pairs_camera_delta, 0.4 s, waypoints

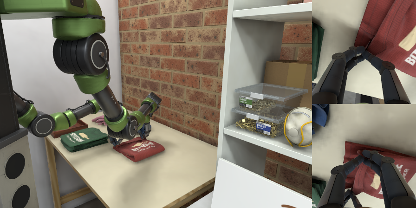R -75 187 1357, 0 96 27, 84 14 -52, 0, tips 0 -8 145, 12 5 147, -12 4 147. L -214 213 1266, 1 96 27, 86 13 -49, 0, tips 0 4 145, 12 -7 146, -12 -4 146. Base. Camera 587, 0 -96 -27

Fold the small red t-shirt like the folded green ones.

R: position x=-3 y=+0 z=+2 grip=+11 thumb thumb_x=+0 thumb_y=-12 thumb_z=+0 index index_x=+0 index_y=+15 index_z=-1 middle middle_x=+0 middle_y=+16 middle_z=-1 | L: position x=-2 y=-1 z=+2 rotation rx=+0.0 ry=+0.0 rz=+0.0 grip=+11 thumb thumb_x=+0 thumb_y=+16 thumb_z=+0 index index_x=+0 index_y=-13 index_z=+0 middle middle_x=+0 middle_y=-15 middle_z=+0 | base forward=+0 left=+0 turn_left=+0.0
